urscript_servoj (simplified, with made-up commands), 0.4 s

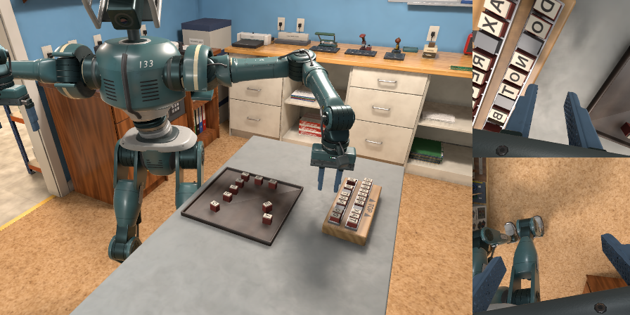R joints 110 85 -84 138 -69 106 -124, 271 -309 1076, 0 0 -100, 0 -100 0, 110. L joints 37 98 -49 86 -83 80 -20, 327 613 946, -1 0 -100, -16 -99 0, 32. Torso joints 403. Base. Camera 1123 431 1488, -86 -8 -50, -9 100 -1
right: servoj([1.9152, 1.4832, -1.4655, 2.4037, -1.2095, 1.8443, -2.1692])
right: rq_move(0)
left: servoj([0.6429, 1.7111, -0.8500, 1.4939, -1.4468, 1.3919, -0.3475])
left: rq_move(181)
set_torso([0.403])
set_base([0.000, 0.000, 0.0000])

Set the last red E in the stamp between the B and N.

right: servoj([1.9193, 1.4807, -1.4620, 2.4003, -1.2033, 1.8490, -2.1680])
left: servoj([0.6612, 1.6880, -0.8135, 1.8228, -1.5152, 1.4184, 0.5052])
set_torso([0.401])
